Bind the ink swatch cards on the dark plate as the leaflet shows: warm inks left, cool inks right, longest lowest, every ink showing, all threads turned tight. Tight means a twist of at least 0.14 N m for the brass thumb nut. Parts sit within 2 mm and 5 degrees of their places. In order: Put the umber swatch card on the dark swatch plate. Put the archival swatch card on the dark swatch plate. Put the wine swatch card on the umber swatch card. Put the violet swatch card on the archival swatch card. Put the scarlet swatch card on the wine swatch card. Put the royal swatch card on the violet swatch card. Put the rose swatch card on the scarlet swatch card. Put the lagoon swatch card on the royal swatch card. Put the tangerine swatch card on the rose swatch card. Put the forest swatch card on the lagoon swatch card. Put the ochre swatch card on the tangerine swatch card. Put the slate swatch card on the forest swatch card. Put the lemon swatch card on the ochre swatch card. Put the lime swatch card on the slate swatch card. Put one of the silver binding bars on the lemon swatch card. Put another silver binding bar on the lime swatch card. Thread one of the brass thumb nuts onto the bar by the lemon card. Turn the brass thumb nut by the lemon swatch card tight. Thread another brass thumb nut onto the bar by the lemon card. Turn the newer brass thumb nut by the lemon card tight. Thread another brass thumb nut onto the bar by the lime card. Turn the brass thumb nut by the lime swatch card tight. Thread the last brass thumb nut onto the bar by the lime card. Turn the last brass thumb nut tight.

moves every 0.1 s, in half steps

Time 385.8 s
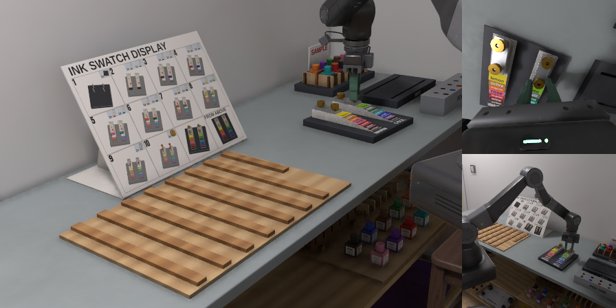C522 R580635661500600500523500597027e589514592

R500498498500388500500
R500498500500388500500
R500498498500390500500
R500498498500390500500
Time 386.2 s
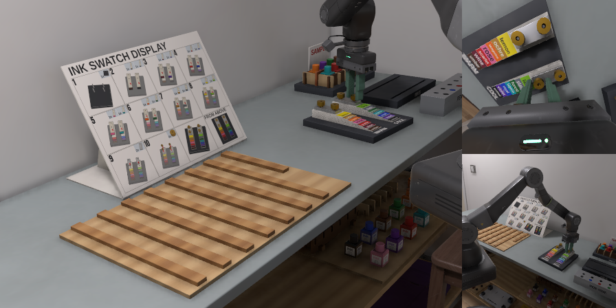C522 R580635661500600500443500582027e589514592

R500498498502388500500
R500500498502388500500
R500498498500390500500
R498498498500396500500
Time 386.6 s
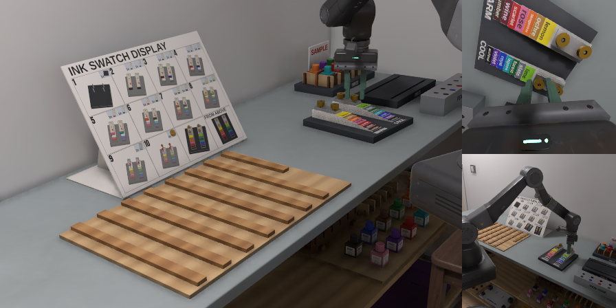C522 R580635661500600500401500514027e589514592

R500498498500434500500
R500498498
hold
hold
R500498498500500500473
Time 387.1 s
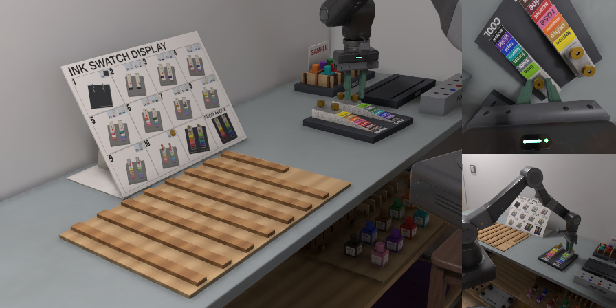C522 R580635661500600500401500485027e589514592

hold
hold
hold
hold
hold
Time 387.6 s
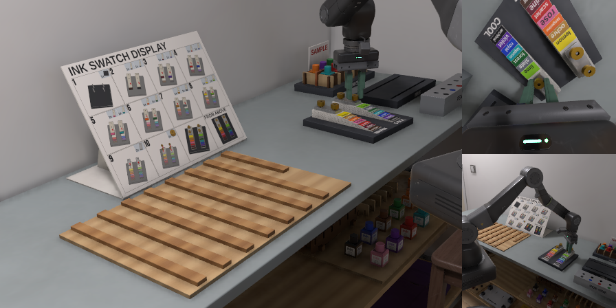C522 R580635661500600500401500484020e589514592

R500500498500524500500
R500500498500564500500
R500500498500594500500
R500500498500602500500
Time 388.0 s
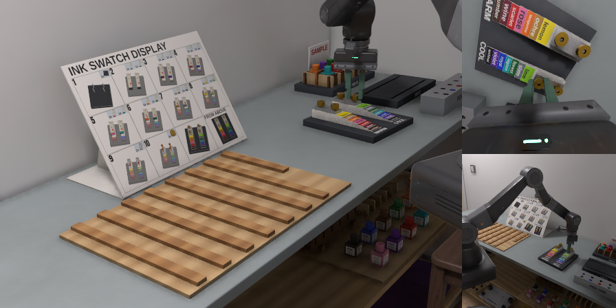C522 R580635661500600500403500525020e589514592

R500500498500604500500
R500500498500604500500
R500500498500604500500
R500500498500604500500
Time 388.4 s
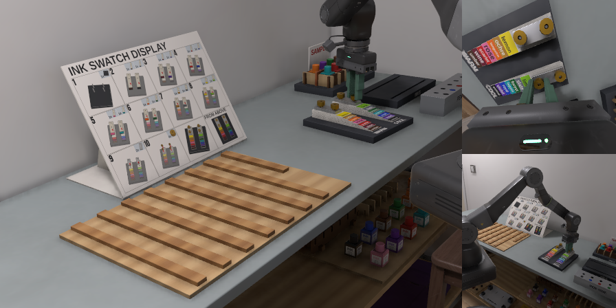C522 R580635661500600500457500590020e589514592

R500500498500604500500
R500500498500604500500
R500500498500604500500
R500500498500604500500
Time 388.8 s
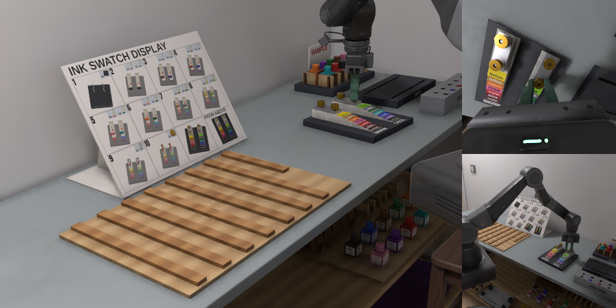C522 R580635661500600500524500597020e589514592

R500500498500604500500
R500500498500604500500
R500500498500604500500
R500500498500604500500
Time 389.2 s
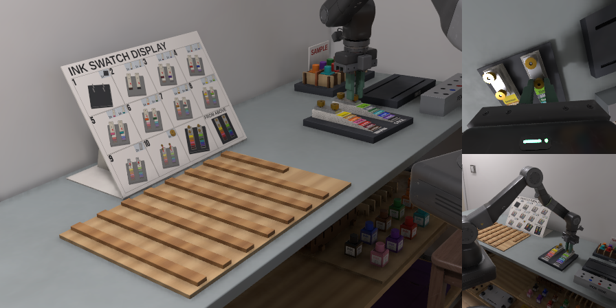C522 R580635661500600500590500544020e589514592

R500500498500604500500
R500500498500604500500
R500500498500604500500
R500500498500604502500
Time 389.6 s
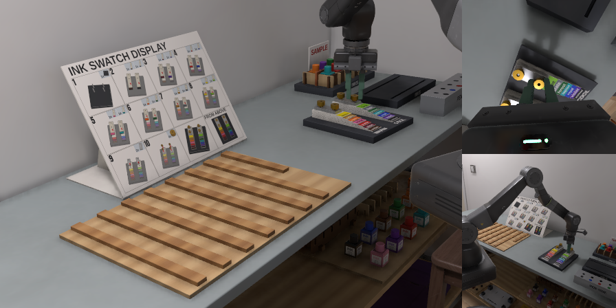C522 R580635661500600500595500468020e589514592

R500500498500604502500
R500500498500604500500
R500500498500604500500
R500500498500604500500
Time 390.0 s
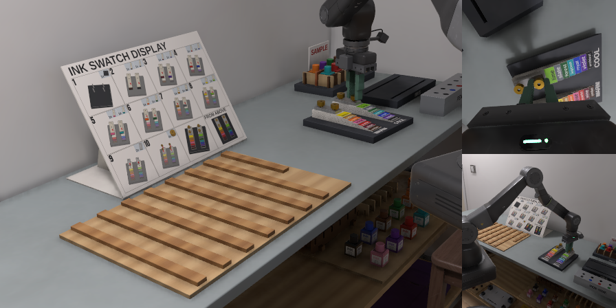C522 R580635661500600500545500411020e589514592

R500500498500604500500
R500500498500604500500
R500500498500604500500
R500500498500604500500
